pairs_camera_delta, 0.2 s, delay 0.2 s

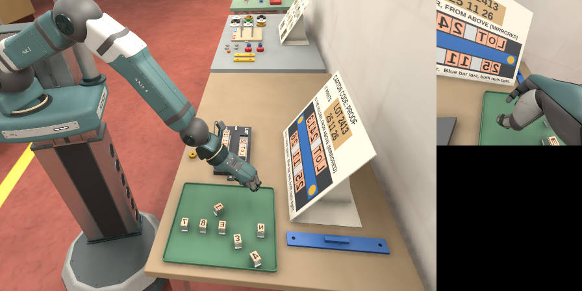R 88 115 811, 25 59 77, 78 34 -52, 19, tips 15 23 124, 15 70 126, 7 44 74. Base. Camera 671, -5 -77 -63

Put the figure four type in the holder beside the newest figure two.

position x=-5 y=+76 z=-90 rotation rx=+5.4 ry=+14.6 rz=+6.6 thumb thumb_x=+0 thumb_y=-1 thumb_z=+0 index index_x=+0 index_y=+0 index_z=+0 middle middle_x=+0 middle_y=+0 middle_z=+0 | base forward=+0 left=+0 turn_left=+0.0
